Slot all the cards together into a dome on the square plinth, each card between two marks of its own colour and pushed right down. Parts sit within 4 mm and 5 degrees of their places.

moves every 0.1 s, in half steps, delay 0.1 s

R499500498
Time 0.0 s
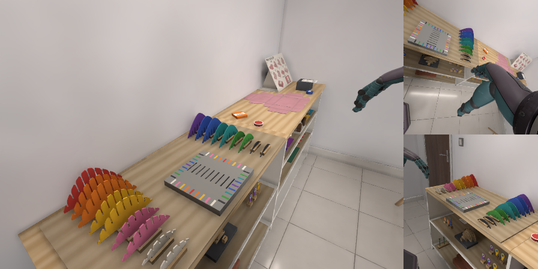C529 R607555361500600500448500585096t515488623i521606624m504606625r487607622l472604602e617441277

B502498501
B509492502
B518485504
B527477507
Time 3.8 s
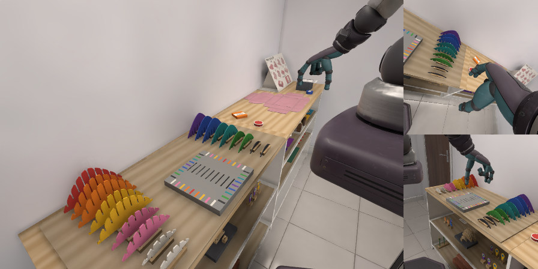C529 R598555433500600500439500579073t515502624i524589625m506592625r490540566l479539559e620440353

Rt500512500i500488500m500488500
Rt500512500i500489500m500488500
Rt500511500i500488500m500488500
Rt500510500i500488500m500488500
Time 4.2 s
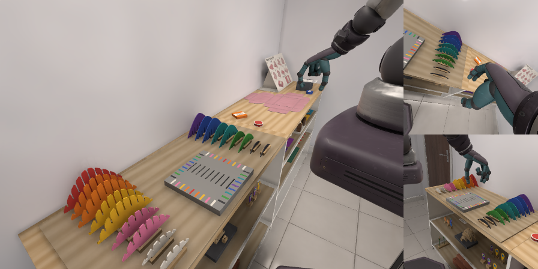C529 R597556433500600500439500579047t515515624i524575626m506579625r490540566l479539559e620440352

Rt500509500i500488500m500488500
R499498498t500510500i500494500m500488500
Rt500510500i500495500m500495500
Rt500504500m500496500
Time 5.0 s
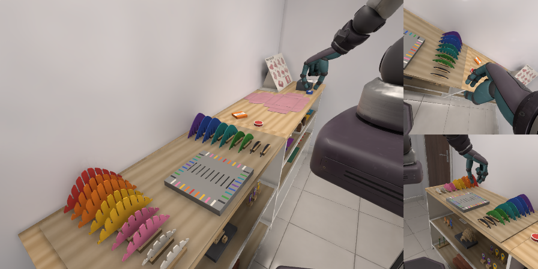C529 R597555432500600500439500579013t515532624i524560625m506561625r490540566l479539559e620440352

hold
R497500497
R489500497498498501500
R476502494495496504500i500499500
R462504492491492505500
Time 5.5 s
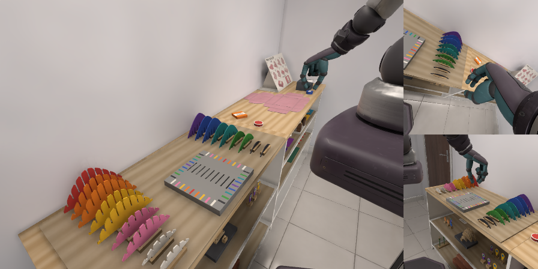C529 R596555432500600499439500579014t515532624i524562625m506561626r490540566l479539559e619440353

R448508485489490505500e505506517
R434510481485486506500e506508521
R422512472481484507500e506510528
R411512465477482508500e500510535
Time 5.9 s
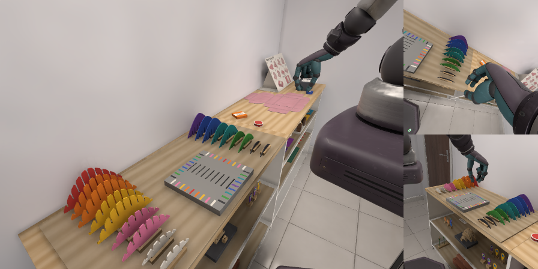C529 R587557429497600492434504575014t515532624i524561625m506561626r490540566l479539559e620441356

R403514457474480505500e495510541
R398516448469478502500e492512546
R397518437466476499500e489514551
R399518429465476495500e484516554
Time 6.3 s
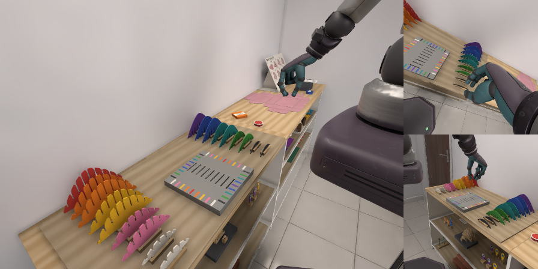C529 R568560420497596473424515563014t515532624i524561625m506561626r490540566l479539559e618443364

R401518420464476491500e479518558
R407520414467476484500e471518560
R412520408467476478500e463520562
R422520406471476471500e456522564
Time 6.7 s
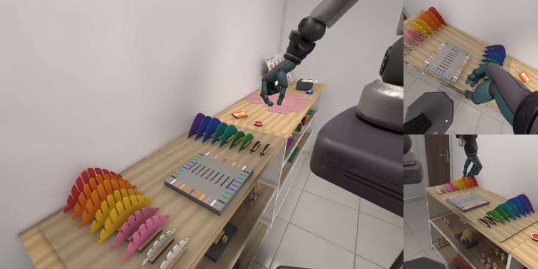C529 R553563407507589456418530548014t515532624i524561625m506561626r490540566l479539559e614446374

R430522407476478465500e447524565
R437522410485480461500e439526563
R443524416493482458500e429528559
R445524422503482458500e422528555
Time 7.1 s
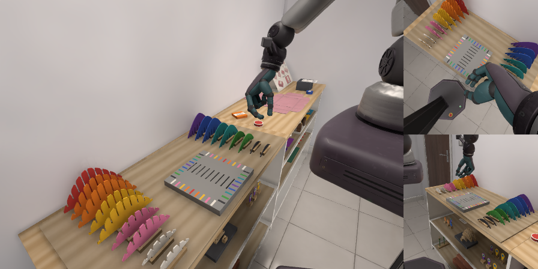C529 R542566391532578447421553532014t515532624i524561625m506561626r490540566l479539559e604450385

R447524428511484457500e412530550
R446524434521486463500e406530543
R442524440531490469500e401530534
R436522443537492477500e397532527
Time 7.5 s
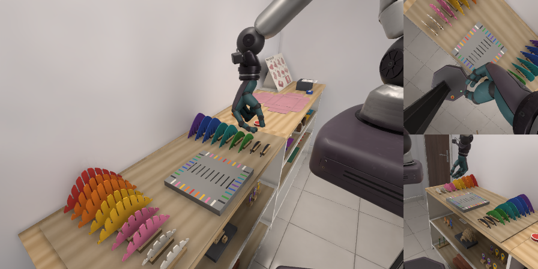C529 R533571379555571456433569529014t515532624i524561625m506561626r490540566l479539559e588456393

R429520445541494484500e393532518
R423518447544496494500e393532509
R416516445545498506500e392532499
R410514440546500514500e393532490
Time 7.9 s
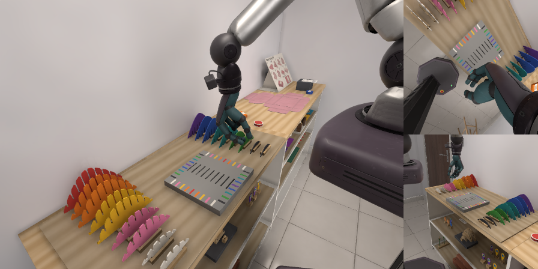C529 R519575369562575479438564545014t515532624i524561625m506561626r490540566l479539559e569461395

R406508433542500524500e396532484
R404504425538500531500e400532476
R405500419531502537500e405530471
R407496414524502541500e411530465
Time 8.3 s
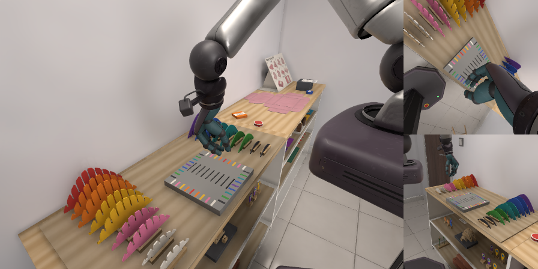C529 R502577358549587498430541558014t515532624i524561625m506561626r490540566l479539559e552467392

R415492410519502545500e419528462
R422488408512502544500e427526460
R430484407508502543500e432524459
R439484409503502541500e441522460
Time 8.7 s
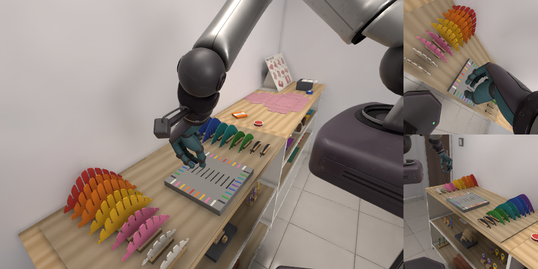C529 R488576345529596506423520561014t515532624i524561625m506561626r490540566l479539559e538471385

R449482413501500539500e449520460
R459482420497500534500e457518464
R466484431496500530500e465516470
R476486442494500524500e472510475
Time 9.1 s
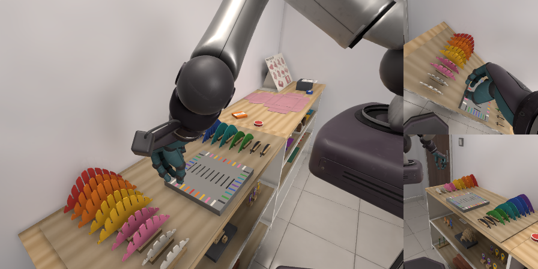C529 R477573328505600506421501561014t515532624i524561625m506561626r490540566l479539559e530474379

R483488455495500518500e478510481
R491490469497500511500e484510488
R495494483498500507500e492506492
hold
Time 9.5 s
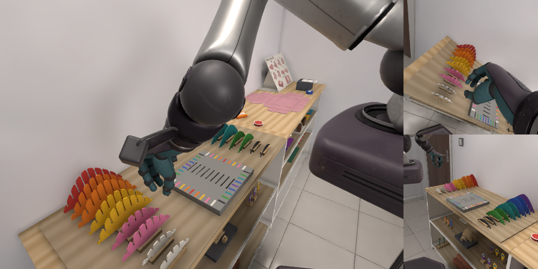C529 R474571322497600503421495562014t515532624i524561625m506561626r490540566l479539559e527476376

hold
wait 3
R506498500
hold
hold
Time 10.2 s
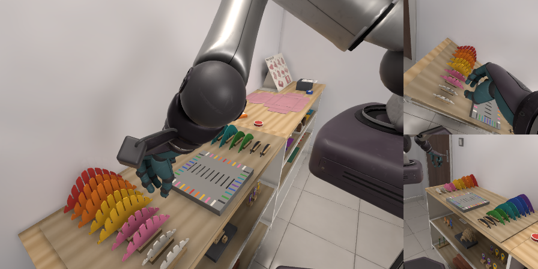C529 R474571322496600503421495562014t515532624i524561625m506561626r490540566l479539559e528475376

hold
hold
R504506499
R504516499e498520501
R504532499e500536500
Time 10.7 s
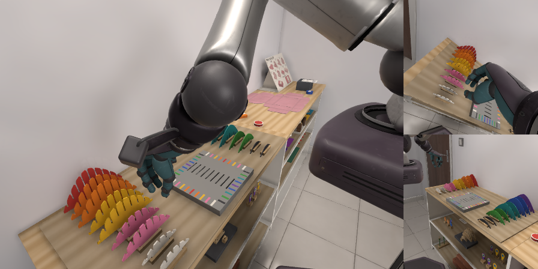C529 R474572322496600503421495562014t515532624i524561625m506561626r490540566l479539559e527476376

R502546499e500550500
R502558501e498556499
R502562501e495558497
R504562499e495558497
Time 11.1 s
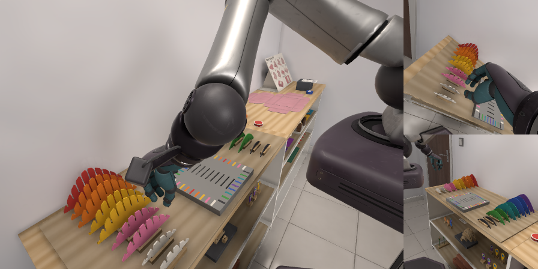C529 R474580322496600503421495562014t515532624i524561625m506561626r490540566l479539559e527486376

R504556499e498556499
R504552499e498556501
R502550499e498554501
R502546499e500550500
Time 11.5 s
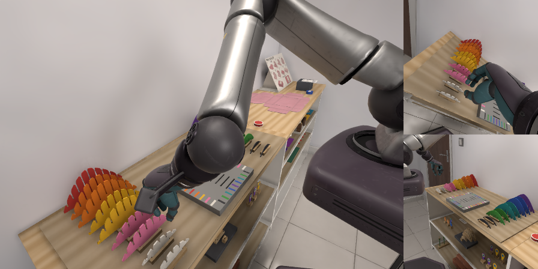C529 R474590322496600503421495562014t515532624i524561625m506561626r490540566l479539559e527495376

R502550499e499552498
R504552499e499554498
R504552499e500556500
R502554499e500556500
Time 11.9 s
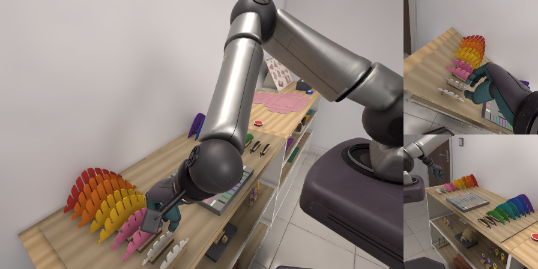C529 R474600322496600503421495562014t515532624i524561625m506561626r490540566l479539559e527504376

R502552501e500556500
R502548501e502552499
R502536499e505546503
R504522499
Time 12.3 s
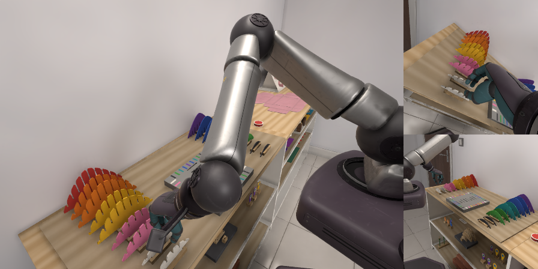C529 R474609322496600503421495562014t515532624i524561625m506561626r490540566l479539559e527513376

hold
hold
hold
R503518497500498500500
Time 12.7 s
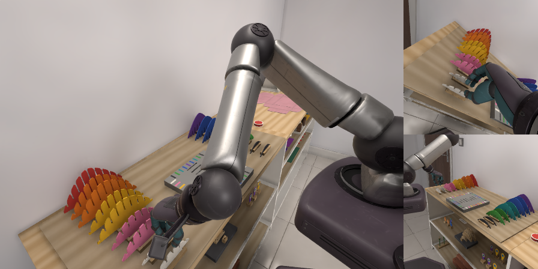C529 R474610322496600503421495562014t515532624i524561625m506561626r490540566l479539559e527515376

R505534495
R505544495501498502500
R505544495
R503536497
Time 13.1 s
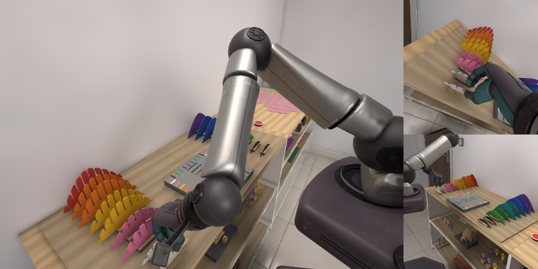C529 R474616321496600503421495561014t515532624i524561625m506561626r490540566l479539559e524518375

R504528499
hold
R502506501
hold
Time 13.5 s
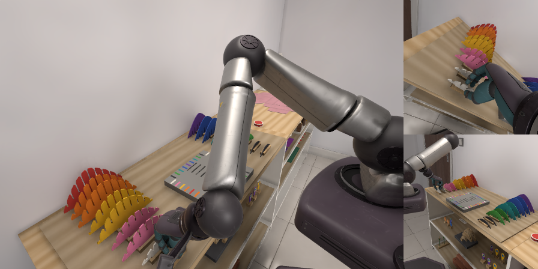C529 R474621321495600503421494561014t515532624i524561625m506561626r490540566l479539559e523521374

hold
hold
R502498499t500505500i500495500m500495500
R502498499501500498500
Rt500505500i500494500m500494500
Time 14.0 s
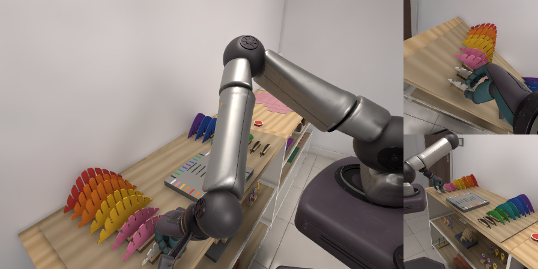C529 R474621321496600504421495561006t515536624i524557626m506557626r490540566l479539559e523521374

Rt500505500i500494500m500494500
Rt500505500i500494500m500494500
R502496499t500505500
R502490499t500506498i499497499m500497498
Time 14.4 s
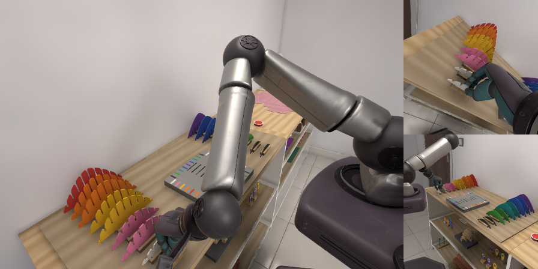C529 R474620321497600504421495561000t515538626i525553626m506553627r490540566l479539559e523520374

R502480499t501513495i498495497m500495496r500500497l500500498e508494506
R502468501t502519492i497492496m499493495e515486508
R504460501t502517492r500500497l500500497e519480507
R504468499t502517493i498490496m499491495r500500497
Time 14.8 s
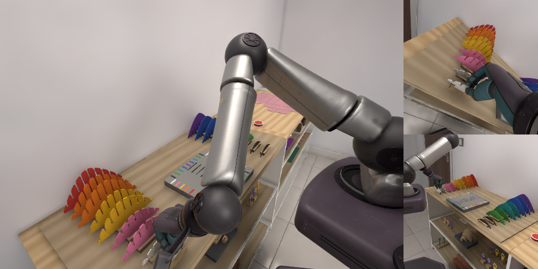C529 R474615321496600504421495561000t515540624i524553626m505553625r490540563l479540557e525518375

Rm500491496r500500497l501501498
Rr500500497l501501498
hold
Ri497492497r500500497l500500498
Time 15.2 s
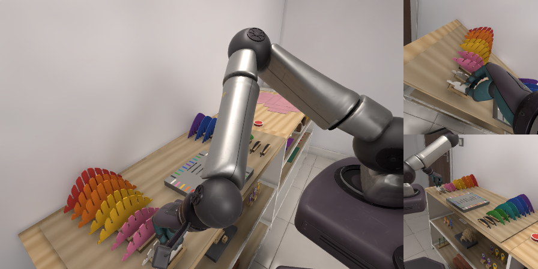C529 R474614321497600504421495561000t515540624i525552625m506553626r491540560l479540554e526517375

hold
R502490508r500501497l500500498
R503476520
R506466544
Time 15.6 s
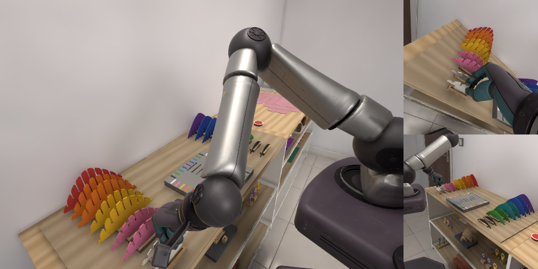C529 R474612323497600504421495561000t515540624i524552626m506553625r491541557l479540552e527516376

R510462574r499501499l500501499
R512462601501500502500e582466564
R513466619e595468571
R513474627501502502500r500502499l500501499e600474568
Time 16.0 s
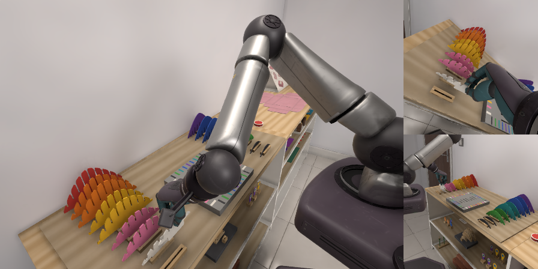C529 R476607338496600504421494561000t515540624i524552626m506553625r490542556l478541552e540510386

R514480631e602476561
R514484631501502502500e602482552
R514486633e600486547
R514490633501502502500e594490540
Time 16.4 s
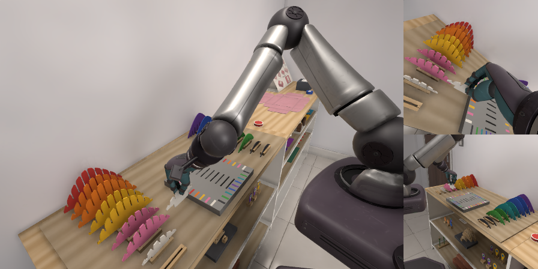C529 R478604363495600504421494561000t515540624i524552626m506553625r490543556l478542551e558506395

R514492633e591494535
R514496633501502502500e583500531
R514498633501502502500e576506528
R514504633
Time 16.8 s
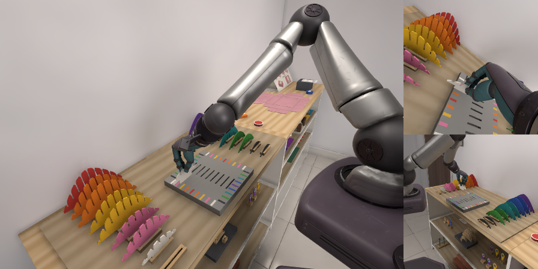C529 R480603384495600504422493562000t515540624i524552626m506553625r490543556l478542551e572506401

R515508627501502502500
R513514615
R511522599
R508528573
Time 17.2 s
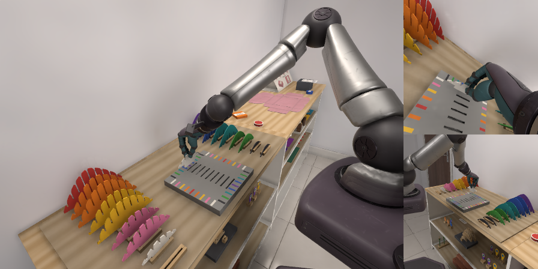C529 R481605404494600504423493563000t515540624i524552626m506553625r490543556l478542551e581509405

R506532544
R504526522
R502516508
hold
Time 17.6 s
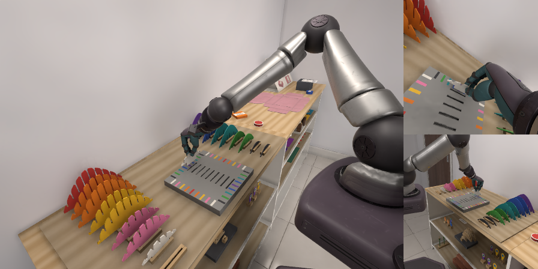C529 R482610410494600504423493563000t515540624i524552626m506553625r490543556l478542551e581512407

hold
hold
R501498498
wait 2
R499498496
hold
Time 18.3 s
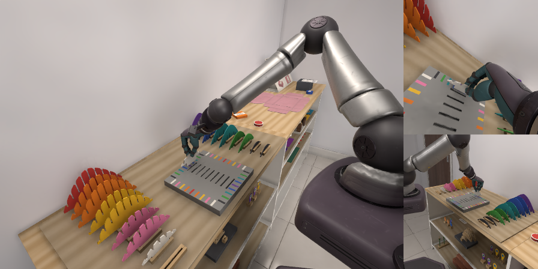C529 R482611410494600504423493563000t515540624i524552626m506553625r490543556l478542551e581512407

hold
R502498499
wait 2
R504500499
R504506499501500502500
R505510496
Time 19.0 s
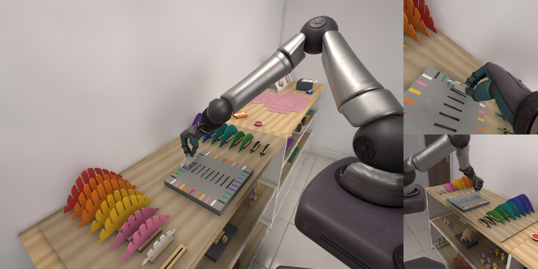C529 R482611410494600504423492563000t515540624i524552626m506553625r490543556l478542551e581513408

R505512496
R505512496502498501500
R503512497
R501512498
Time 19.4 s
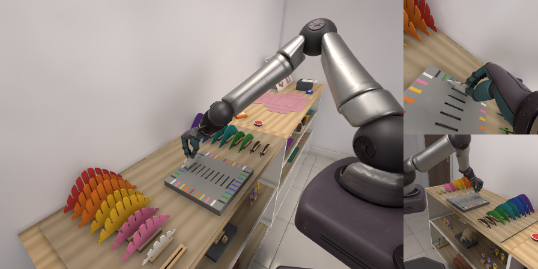C529 R482613410493600505422491562000t515540624i524552626m506553625r490543556l478542551e581515409

R501512498
R501512498
R502512499
R502512499
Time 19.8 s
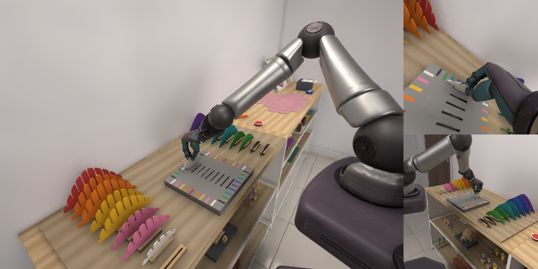C529 R482615410493600505422491562000t515540624i524552626m506553625r490543556l478542551e580516410

R502512499
R502514499t503517494m499490495
R502516499
R502516499
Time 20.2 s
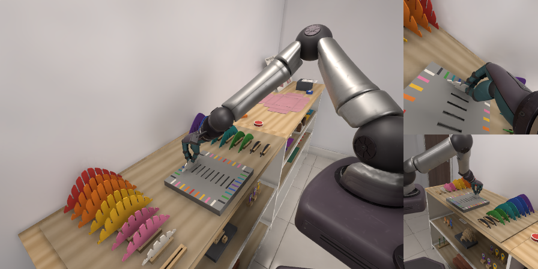C529 R482618410493600505422491562000t516540624i524552626m507552625r490543556l478542551e580518411

R502516499
R502512499
hold
hold
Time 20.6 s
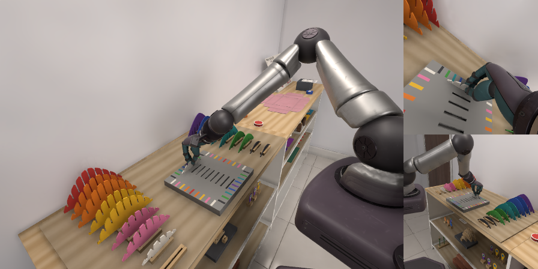C529 R482619410493600505422491562000t516540624i524552625m507552625r490543556l478542551e579520411

Rt502513496i498493498m499493497
R502504499t501504499i499498499m500498499
R504500499t500499500i500501500m500501500
R504492499t500497500i500504500m500503500
R503474497t500495500i500505500m500505500
R499454490t500493500i500511501m500509500r500498504l501498502
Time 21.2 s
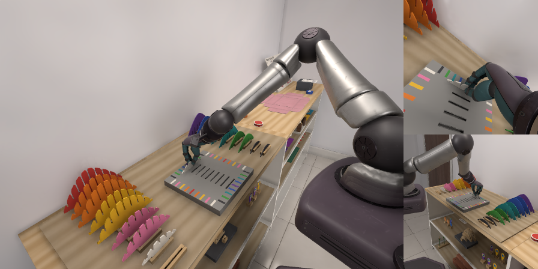C529 R482619410493600505422491562003t516537625i524554626m507555626r490543556l478542551e580518411

R493442460t500496500i500506500m500507500l500499503e498462478
R486444427m500504500r500498507l500499504
R479452396r500500504l500499503
R476464378499500498500m500499500r500500503l501497504
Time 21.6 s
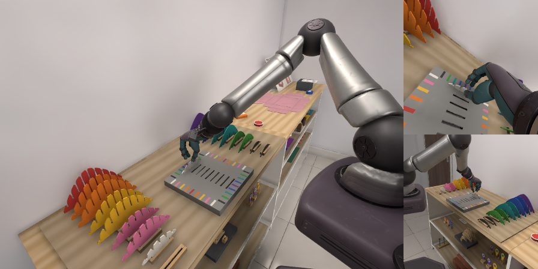C529 R480609399493600505422491562014t516532625i524561626m507562625r490541562l478541555e578512406

R474474370r500500502l501498503
R473482366498498499500t499500500r500500502l500499504
R473486366r500500502l500500502
R475492366498498499500r500500502e412504467
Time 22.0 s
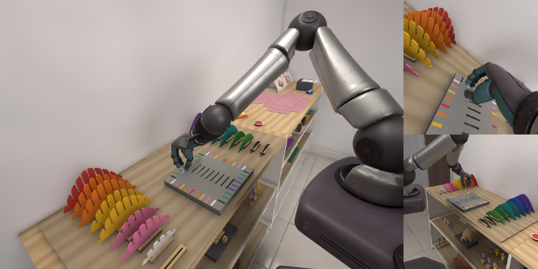C529 R475605377493600504422492562014t515532625i524561626m507561625r490541564l478538559e565509401

R475496366e404512462
R475502366499498498500r500499501e401516457
R473508366499498498500e396520448
R475514368e396526442
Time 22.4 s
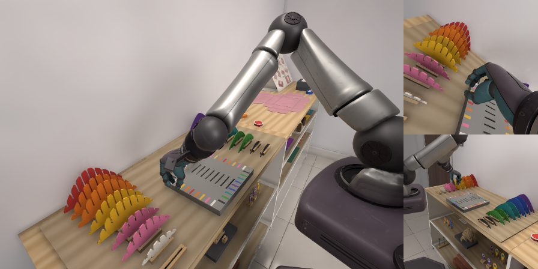C529 R471605356494600504421493561014t515532625i524561626m507561625r490540566l479538559e548511394

R475524372l500501501e397534437
R479536381499500498500e401542436
R484548405
R490558434
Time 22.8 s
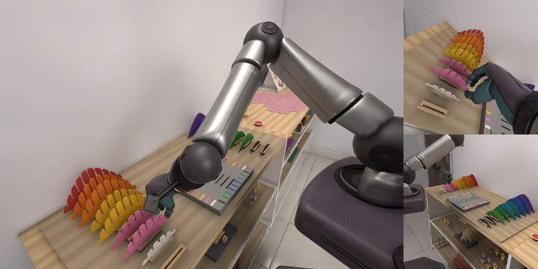C529 R466610335495600504421494561014t515532625i524561626m507561625r490540566l478539560e531517383

R496558464
R498548486
R501530496
hold
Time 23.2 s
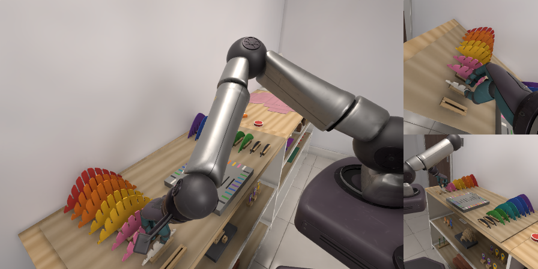C529 R465620328496600504421494561014t515532625i524561626m507561625r490540566l478539560e524523379

hold
hold
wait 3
R505500503
hold
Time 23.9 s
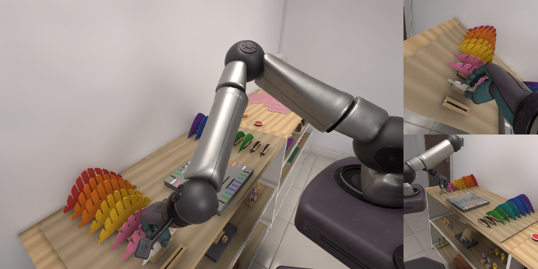C529 R465621328496600504421494561014t515532625i524561626m507561625r490540566l478539560e524523379

hold
R502498499
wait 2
R501498498498498501500t500505500i500494500m500495500
R499498498
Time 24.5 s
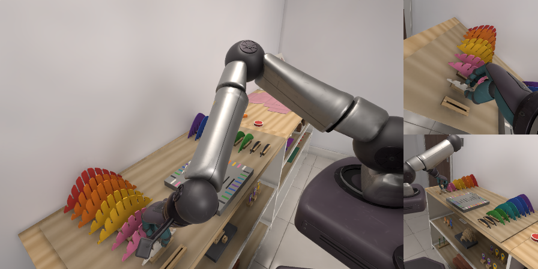C529 R465621329496600503421495561012t515533625i524560626m507560626r490540566l478539560e524523379

Rt500506500i500493500m500494500
R501498498t500505500i499493500m500494500
Rt500505500m500494500
R502496499t500501499i499497499m500499499
